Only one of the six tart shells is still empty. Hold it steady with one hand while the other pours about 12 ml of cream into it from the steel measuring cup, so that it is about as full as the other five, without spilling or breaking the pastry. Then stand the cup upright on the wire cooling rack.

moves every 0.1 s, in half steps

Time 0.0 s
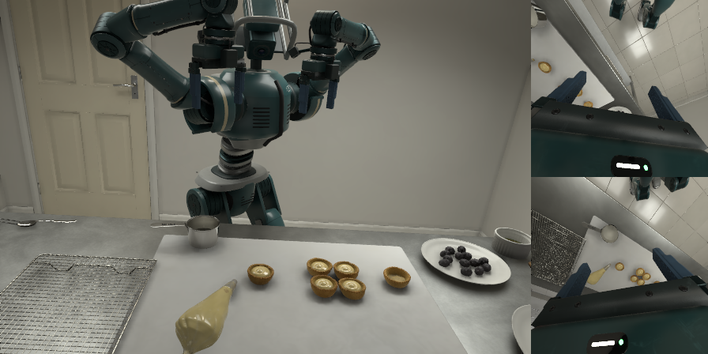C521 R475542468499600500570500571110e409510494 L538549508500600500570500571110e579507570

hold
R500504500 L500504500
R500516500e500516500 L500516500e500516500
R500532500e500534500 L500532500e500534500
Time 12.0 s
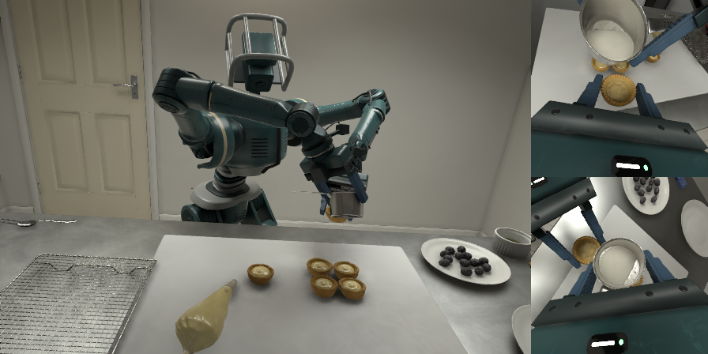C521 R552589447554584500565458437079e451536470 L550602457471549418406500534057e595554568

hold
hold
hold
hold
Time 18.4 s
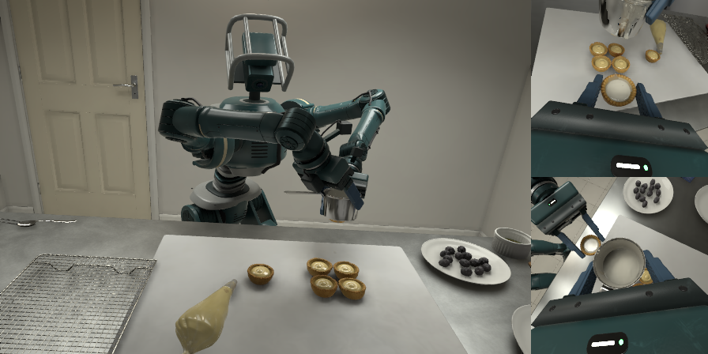C521 R546583436555576534562489423078e454552460 L550602457471549418406500534057e595554568

R407504463511534496500 L502500497500498500500
R401510468505536497500 L507500491500496500500
R401510471502536497500e386538520 L516500480500494500500
R399510470501538498500 L526500470500490500500
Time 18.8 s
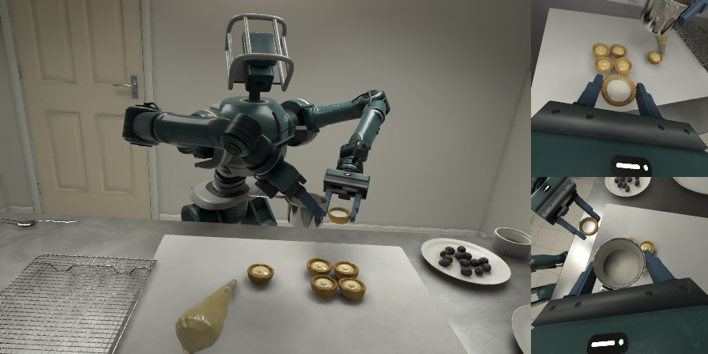C521 R525584428566572522538493408078e432558463 L551603455472549417405500531057e594554567

R399510470501538498500 L536500460500486500500
R401510471503536500500 L544500450498482499500
R401510471504536498500 L551500441498478499500
R401512471502536497500 L557500433500476500500
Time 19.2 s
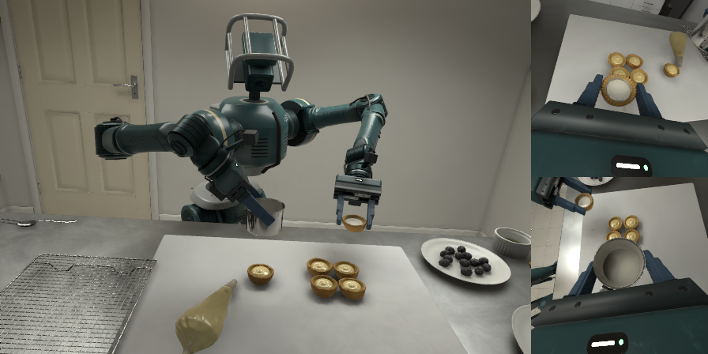C521 R504587422570571504511494401078e413570469 L560603445483548414402500519057e591557561

R399512470501538498500 L560498430500476500500
R399510470503538500500 L561498428500476500500
R398510468503538500500 L560500433500476500500
R398512468503536500500e474566530 L555502436498476499500
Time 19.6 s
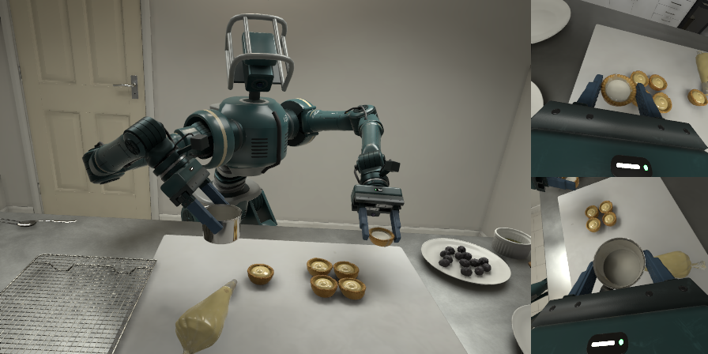C521 R483590416570570486484496401078e404588476 L572603430498549413400499502057e583566552

R397510470503536500500e479556530 L545512449498480499500
R395510469502538501500 L532522462500486500500
R398508468500538500500 L521538476500492500500
R397512470502538501500 L511550486498496499500
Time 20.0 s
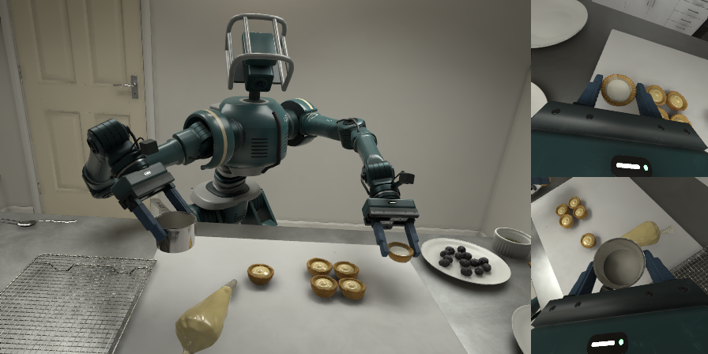C521 R464592411565570470461498408078e401599481 L579606422507549413400500492057e574575544

R397510470503538500500 L505554494498498499500
R397508470502538501500 L501552498
R395510469502538501500 L502542501
R395512469502538501500 L499534502
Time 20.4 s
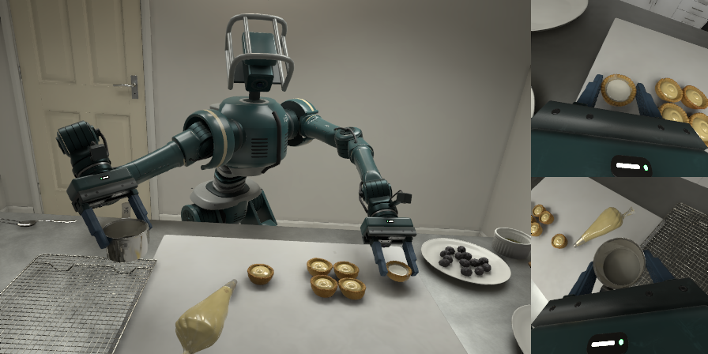C521 R439595404554570453434499425078e400606485 L580618421508548413400500491057e572581543

R401518471502536501500 L500520500
R408528474502532501500 L500514500
R440550483500522500500e492522524 L500506500
R471566492 L500504500500500500514
